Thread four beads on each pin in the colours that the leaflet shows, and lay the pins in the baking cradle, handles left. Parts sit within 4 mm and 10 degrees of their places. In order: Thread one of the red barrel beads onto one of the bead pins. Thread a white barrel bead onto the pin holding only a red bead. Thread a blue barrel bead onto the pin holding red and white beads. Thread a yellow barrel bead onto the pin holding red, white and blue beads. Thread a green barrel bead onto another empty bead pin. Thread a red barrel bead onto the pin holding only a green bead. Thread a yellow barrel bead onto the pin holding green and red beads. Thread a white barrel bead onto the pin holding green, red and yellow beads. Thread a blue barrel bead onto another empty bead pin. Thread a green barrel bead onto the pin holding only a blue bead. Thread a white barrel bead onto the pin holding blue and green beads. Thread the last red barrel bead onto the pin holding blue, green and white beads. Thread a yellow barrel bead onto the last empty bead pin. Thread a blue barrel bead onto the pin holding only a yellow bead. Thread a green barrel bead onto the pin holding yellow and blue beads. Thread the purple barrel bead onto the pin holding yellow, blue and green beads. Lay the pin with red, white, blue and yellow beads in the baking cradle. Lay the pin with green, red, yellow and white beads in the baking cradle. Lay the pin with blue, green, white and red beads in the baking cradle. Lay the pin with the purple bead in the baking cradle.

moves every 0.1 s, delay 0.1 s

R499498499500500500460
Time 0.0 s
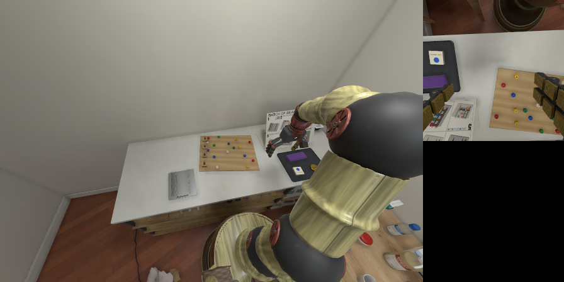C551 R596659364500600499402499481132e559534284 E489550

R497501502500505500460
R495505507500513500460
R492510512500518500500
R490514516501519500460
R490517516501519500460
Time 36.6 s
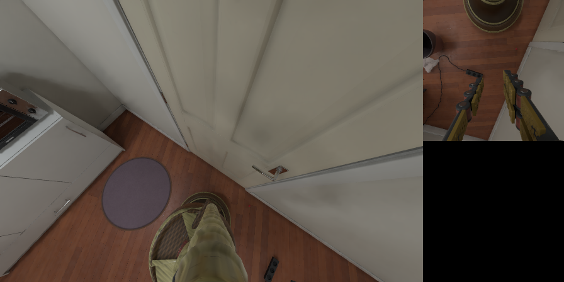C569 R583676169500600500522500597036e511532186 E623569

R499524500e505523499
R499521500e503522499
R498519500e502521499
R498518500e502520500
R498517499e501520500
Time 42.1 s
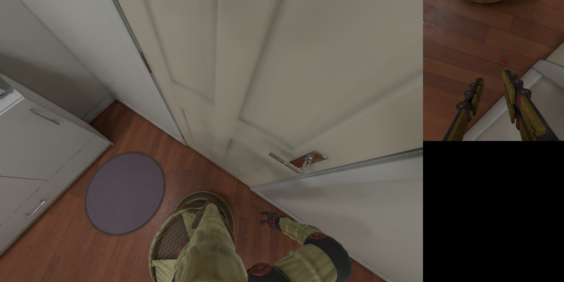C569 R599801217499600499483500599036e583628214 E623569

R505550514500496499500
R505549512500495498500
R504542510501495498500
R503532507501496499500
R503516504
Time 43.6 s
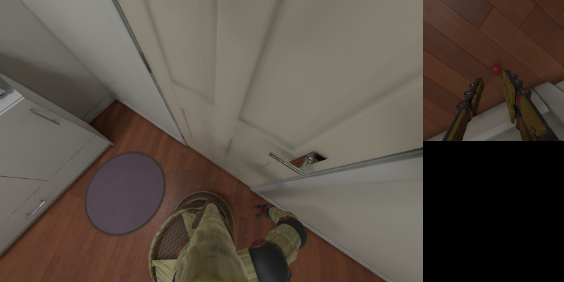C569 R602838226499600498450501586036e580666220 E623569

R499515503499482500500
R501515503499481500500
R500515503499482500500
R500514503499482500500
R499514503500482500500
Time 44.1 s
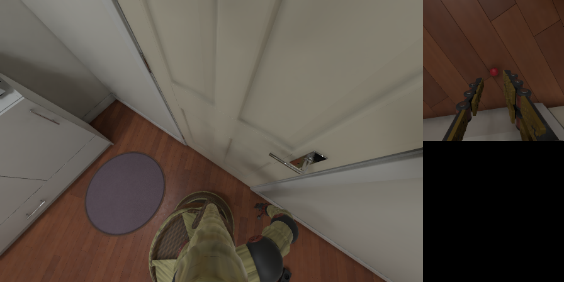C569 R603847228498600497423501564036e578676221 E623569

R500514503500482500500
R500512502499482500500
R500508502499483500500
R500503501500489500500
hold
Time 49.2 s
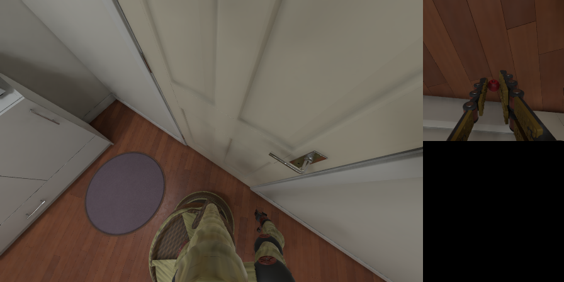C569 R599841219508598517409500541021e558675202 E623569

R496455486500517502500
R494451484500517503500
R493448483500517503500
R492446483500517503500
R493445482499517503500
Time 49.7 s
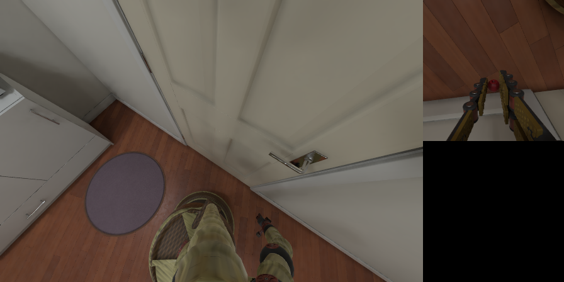C569 R597819212510598515425498566021e557651198 E623569

R493445482499517503500
R493446483500517503500
R493446483500517503500
R493445483499517503500
R494445483499517503500
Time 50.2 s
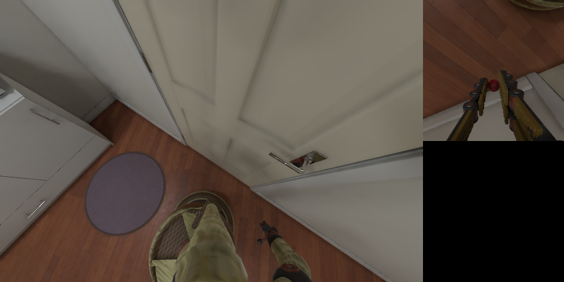C569 R594790203511599511449496586021e556621194 E623569

R493445483500517503500
R493445483500517503500
R493445483499517503500
R493446483499517504500
R493446483500517504500
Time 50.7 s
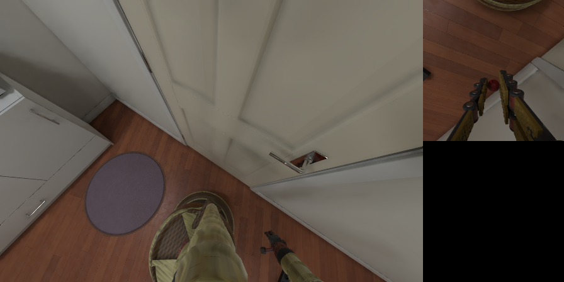C569 R591760194510599507479495598021e557591190 E623569

R493447483500517503500
R494452485499516502500
R494459487499514503500
R494464489500512503500
R495469490500510502500
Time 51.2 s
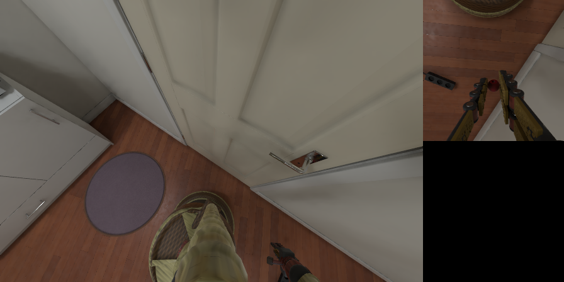C569 R589734186508600504508495600021e560563185 E623569

R495474491499508501500
R495477493499508501500
R495477493500508501500
R494471491500510502500
R493459486500513502500
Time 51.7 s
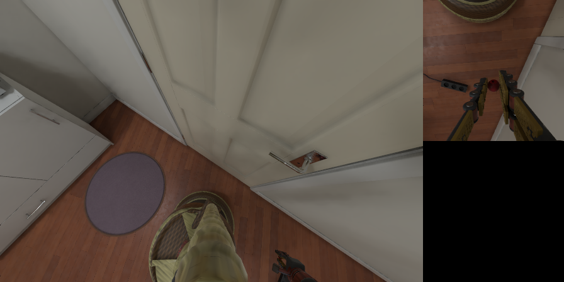C569 R587719182506600503524496597021e558548183 E623569

R492450483499515502500
R493446483499517502500e447471502
R494445483499517503500e447476503
R494445483500517503500
R495449484500518503500
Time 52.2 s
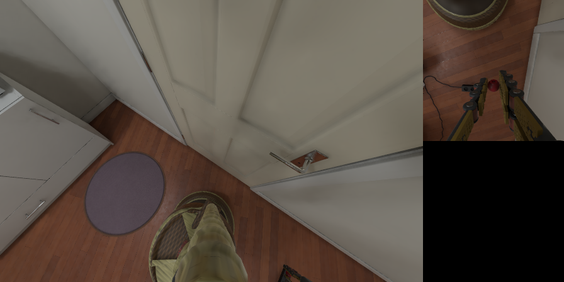C569 R584693174504600501550497587021e533531183 E623569

R495459487499518503500
R497473491499514502500
R498487496500507501500
hold
hold
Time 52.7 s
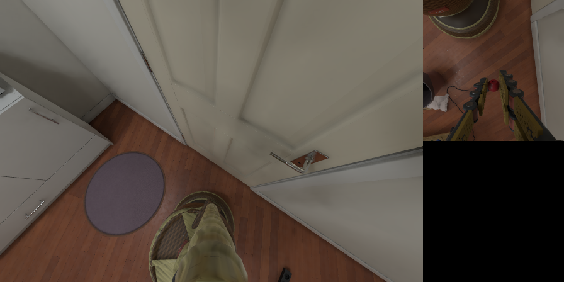C569 R583675168500600500571500571021e517526184 E623569

hold
hold
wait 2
R498499499
hold
hold
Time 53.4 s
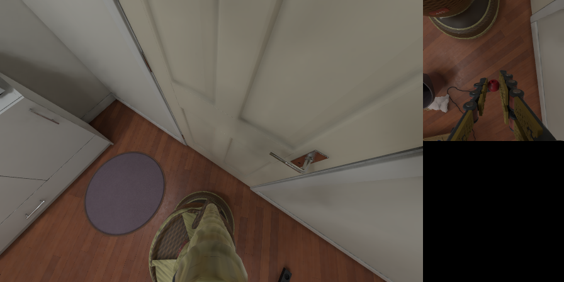C569 R582675168500600500571500571021e516526184 E623569

R499498500
hold
R499496500
R499492500e503495500
R499487500e504489499
R499483500e505484499
R499479500e504481499
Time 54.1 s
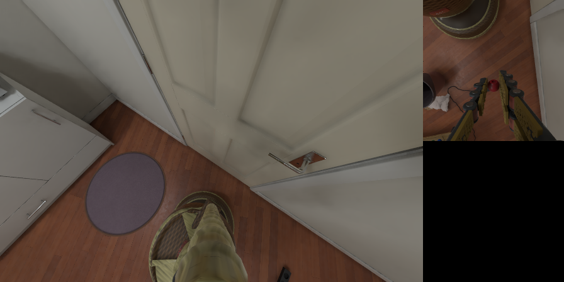C569 R582675168500600500571500571021e516526185 E623569

R499475499e501479500
R499473499e499479500
R498474500e500480500
R499476500e502480500
R499478500e504480499
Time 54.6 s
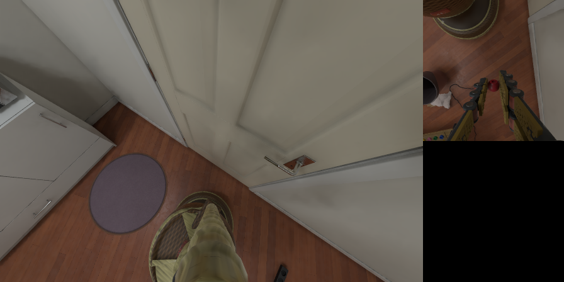C569 R582673168500600500571500571021e515526185 E623569

R499478500e504480499
R499477500e503480499
R499478500e504480499
R499478499e504480499
R498477499e503480499
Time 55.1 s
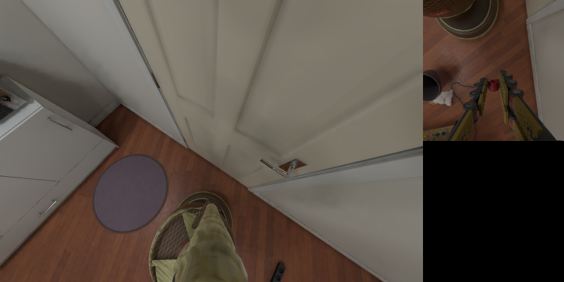C569 R582674168500600500571500571021e515526185 E623569

R498476500e502479500
R499476500e503479500
R499479500e505480499
R499479500e505480499
R499477500e503479500
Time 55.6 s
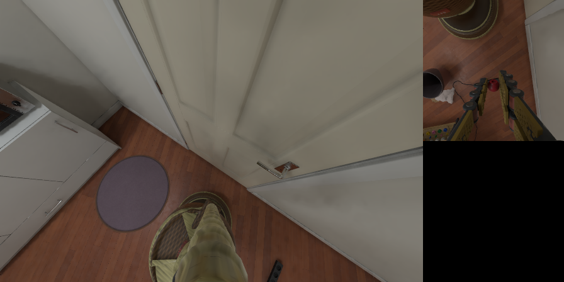C569 R582674168500600500571500571021e515526185 E623569

R499476499e502479500
R498477499e502480500
R498479500e504481499
R499478500e504480499
R499478500e504480499
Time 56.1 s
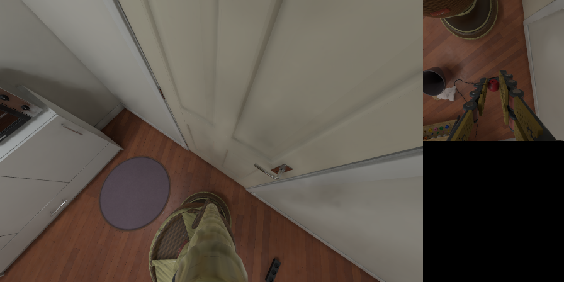C569 R582674168500600500571500571021e515526185 E623569

R499478500e503480499
R498480500e505481499
R498484499e509482498
R498489499e508488498
hold
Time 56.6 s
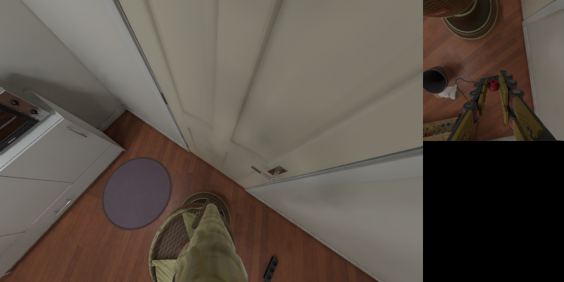C569 R582675168500600500571500571021e516527184 E623569

hold
hold
hold
hold
hold
R499498500 E492499
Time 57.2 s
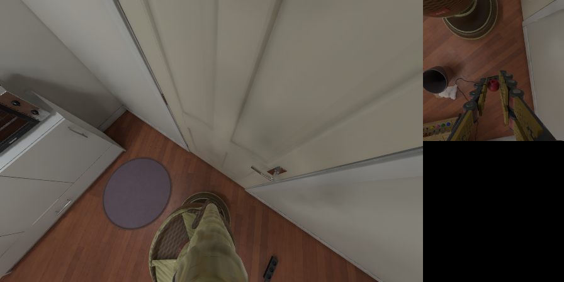C569 R582675168500600500571500571021e516526184 E623569

E475497
E451493
E425490
E399486
E376483
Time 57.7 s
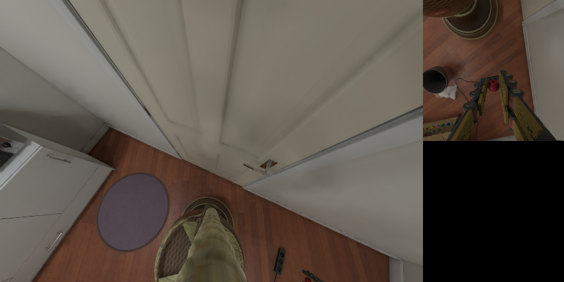C567 R596676187500600500553500585021e528526188 E610567

E357481
E341479
E330477
E324476
E323476
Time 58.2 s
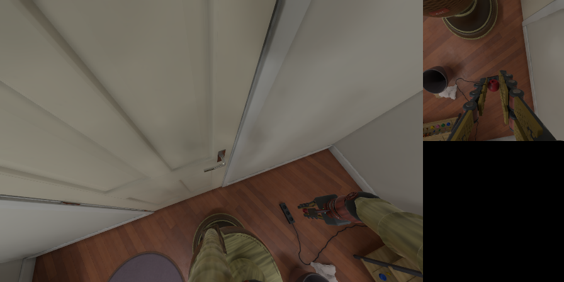C561 R604677270500600500475500597021e557527221 E564561

E327476
E335477
E349479
E366482
E388485
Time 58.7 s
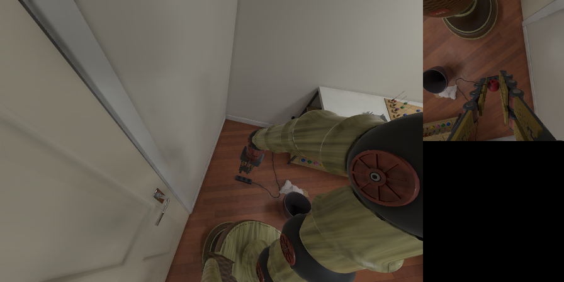C554 R540679335500600500409500541021e549529268 E512554

E413488
E440492
hold
hold
hold
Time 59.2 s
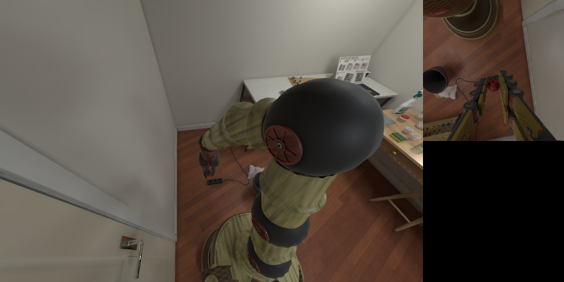C551 R499679342500600500400500503021e533530282 E490551

hold
hold
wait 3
B500497500
B500492500
R503498499500500500500 B500486500
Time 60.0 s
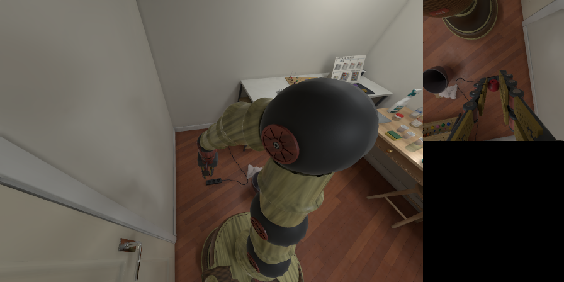C551 R499679342500600500400500502021e533530283 E489551

B500481500
B501476500
B501471500
B501466499
B500461499
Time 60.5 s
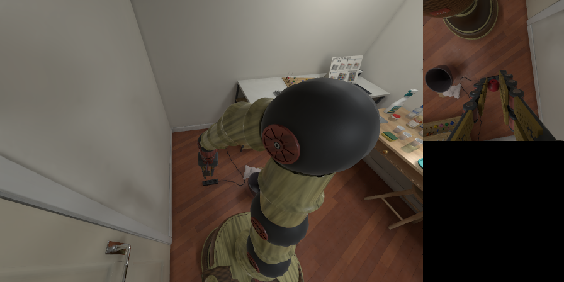C551 R499679342500600500400500502021e532530282 E489551

B500457500
B501453500
B501448499
B501444499
B501441499
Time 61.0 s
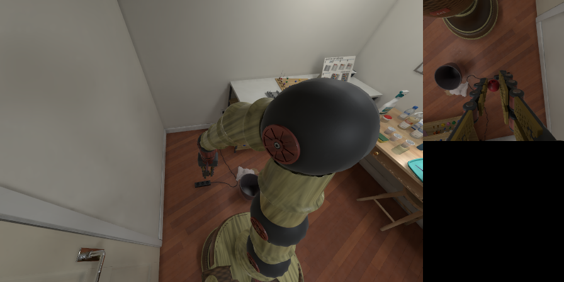C551 R499679342500600500400500502021e530530282 E489551

B501438499
B501436500
B501433500
B501430499
B501429499
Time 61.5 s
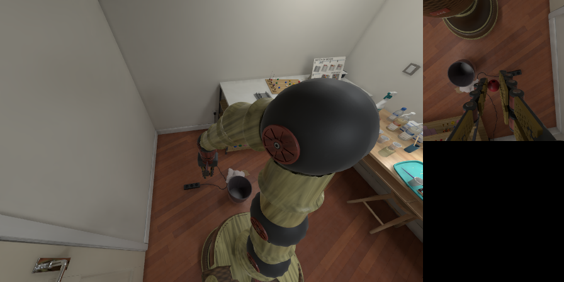C551 R499679341500600500400500502021e529530282 E489551

B501428499
B501426499
B502425499
B502425500
B501425500
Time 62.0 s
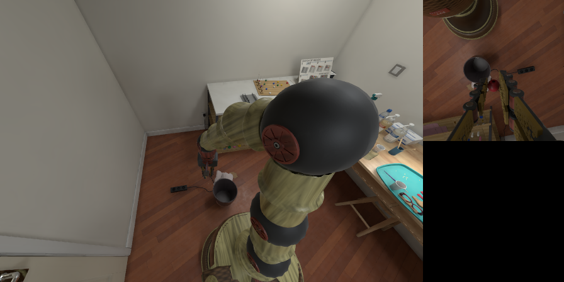C551 R498679342500600500400500502021e529530282 E489551

B501426499
R501498499 B501427499
B501427499
B501429499
B501431499
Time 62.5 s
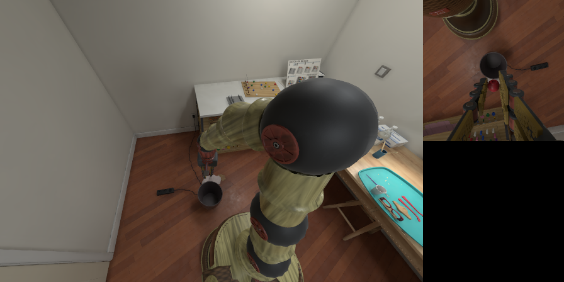C551 R498679342500600500400500502021e529530282 E489551

B501433500
B501436500
B501439499
B501442499
B501446500
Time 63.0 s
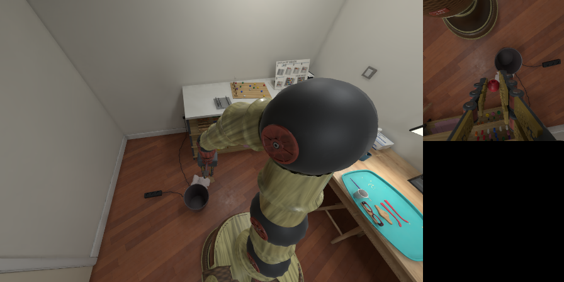C551 R498679341500600500400500502021e529530282 E489551

B501450500
B501454499
B501458499
B500462500
B500467500
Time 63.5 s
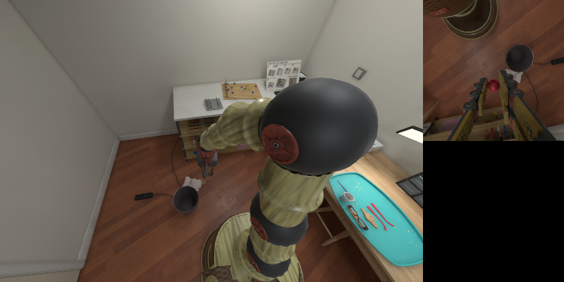C551 R498679341500600500400500502021e530530282 E489551

B501472500
B501478500
B500483500
B500488500
B500493500
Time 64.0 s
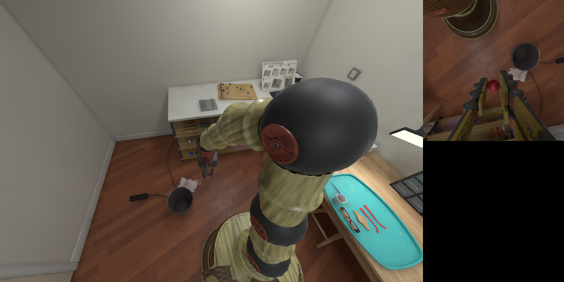C551 R498679341500600500400500502021e531530282 E489551

hold
B502499500
B505498500
B507498500
B510497499
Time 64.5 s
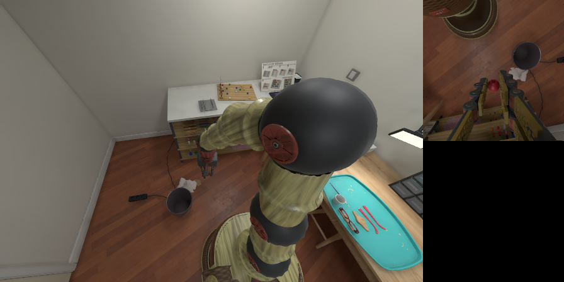C551 R498679342500600500400500502021e533530283 E489551

B513495499
B515494500
B517494500
B520493500
B523492500
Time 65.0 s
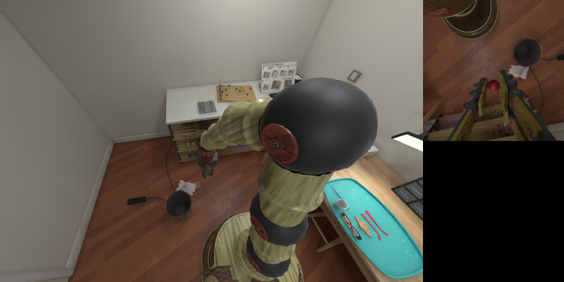C551 R498679342500600500400500502021e532530282 E489551

B525491499
B527490499
B530489500
B532489500
B534488499
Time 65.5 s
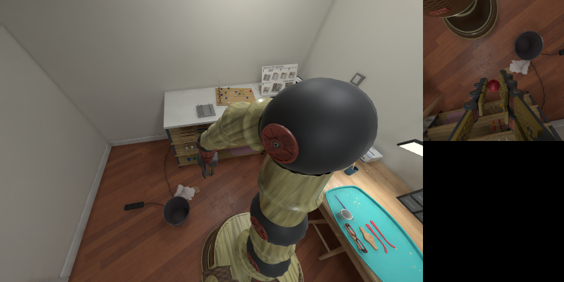C551 R498679342500600500400500502021e532530281 E489551

B535487499
B537486499
B539486499
B541486499
B542485499
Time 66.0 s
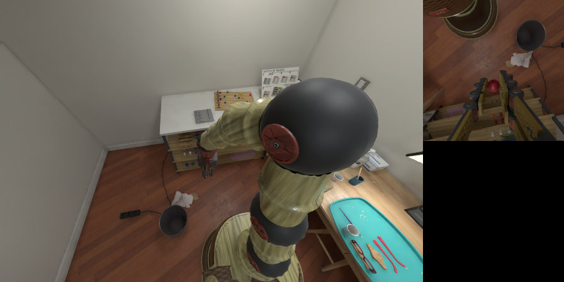C551 R498679342500600500400500502021e532530281 E489551

B543484500
B544484500
B545484499
B546483499
B546483499
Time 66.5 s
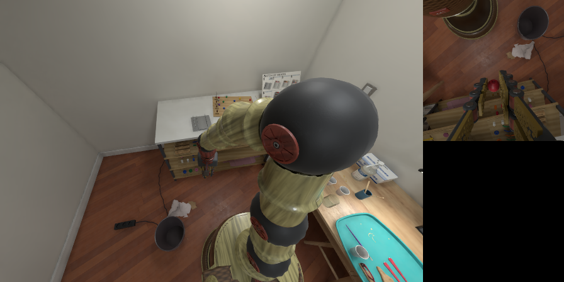C551 R498679342500600500400500502021e532530280 E489551

B547483499
B547483499
B547483499
B548483499
B548483499
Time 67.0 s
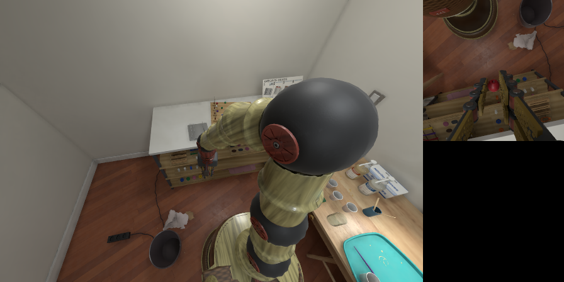C551 R498679342500600500400500502021e532530280 E489551

B547483499
B546483499
B546483499
B546484500
B545484500
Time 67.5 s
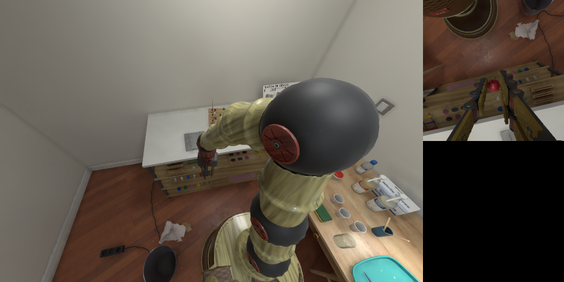C551 R498679341500600500400500502021e532530280 E489551

B543484499
B542485499
B541485499
B539485499
B538486499
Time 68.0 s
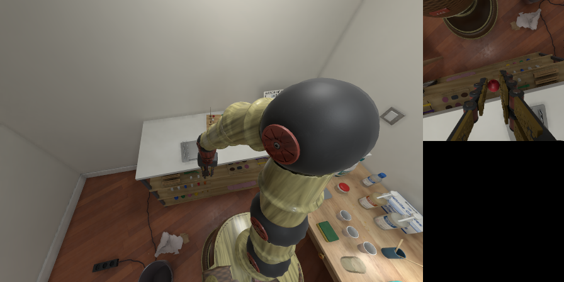C551 R498679341500600500400500502021e532530280 E489551

B536487500
B534488500
B532489499
B531489499
B529489500
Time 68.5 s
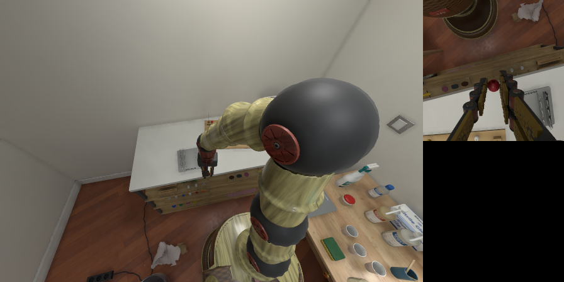C551 R498679341500600500400500502021e532530280 E489551

B526490500
B523492499
B521493499
B519493500
B516494500
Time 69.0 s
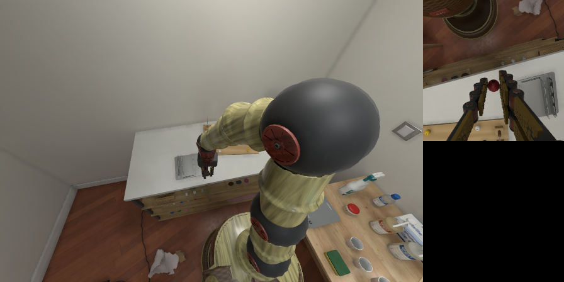C551 R498679341500600500400500502021e532530281 E489551

B514495500
B511496500
B508497500
B506498500
hold
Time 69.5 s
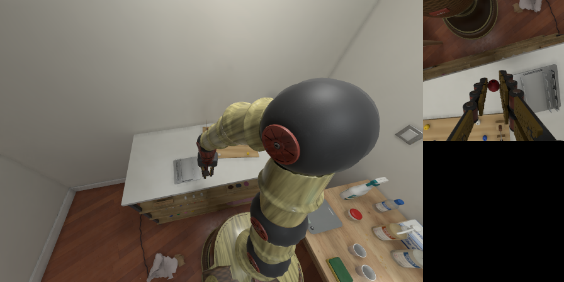C551 R498679341500600500400500502021e532530282 E489551

hold
hold
B501500500
B506500500
B514500500
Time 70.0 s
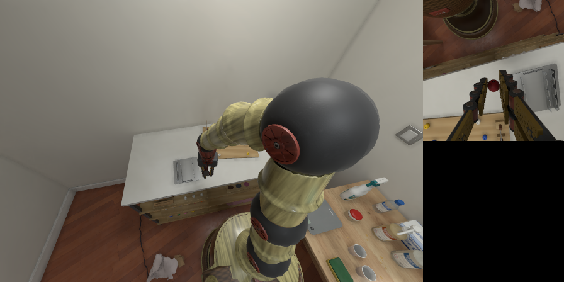C551 R498679342500600500400500502021e533530283 E489551

B523500500
B530500500
B533500500
B531500500
B525500500
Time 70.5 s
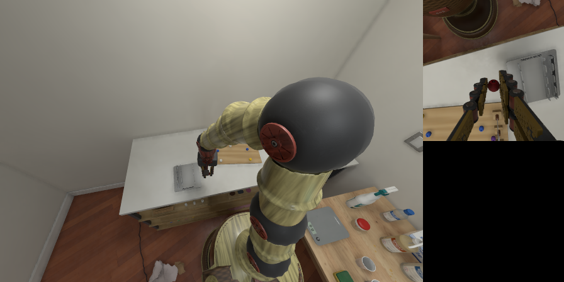C551 R498680342500600500400500502021e533530281 E489551

B516500500
hold
hold
hold
hold
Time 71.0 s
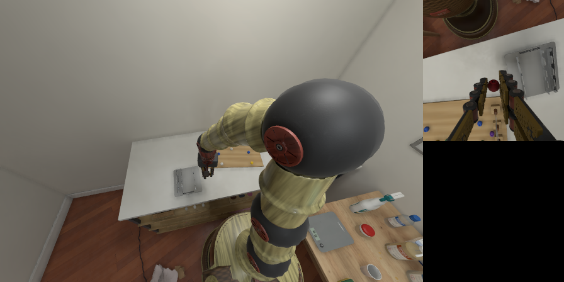C551 R498679341500600500400500502021e533529282 E489551

hold
hold
hold
hold
R508499505497506504500
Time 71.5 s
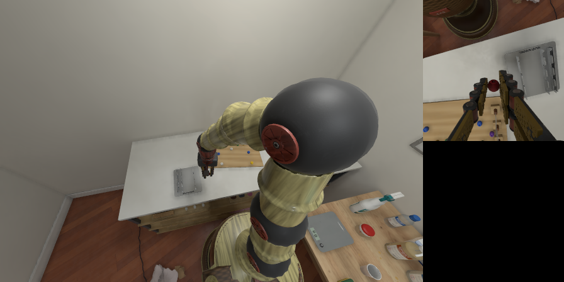C551 R498679341500600500400500502021e533530283 E489551

R515500513494513508500
R521501520493516510500
R524502522493515510500
R525502521494515509500
R524502520494515509500
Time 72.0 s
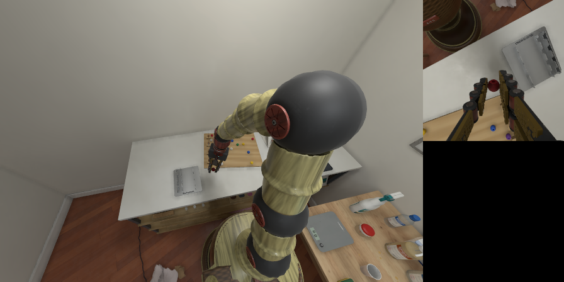C551 R507680350483598490404486526021e536531290 E489551

R524502520494515509500
R525503521493515509500
R525503522493516509500
R525502521494515509500
R525502520494515509500
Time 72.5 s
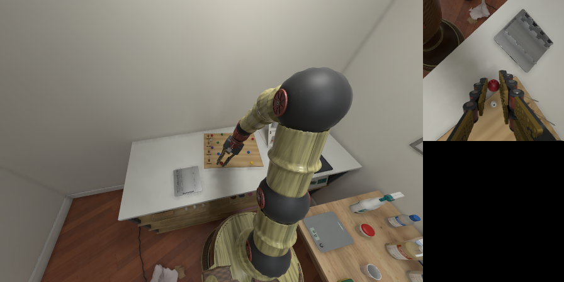C551 R519682362463592485420476555021e545536304 E489551

R524502520494515509500
R524503521493516509500
R524503521493516509500
R524503520494515510500
R524502520494515510500
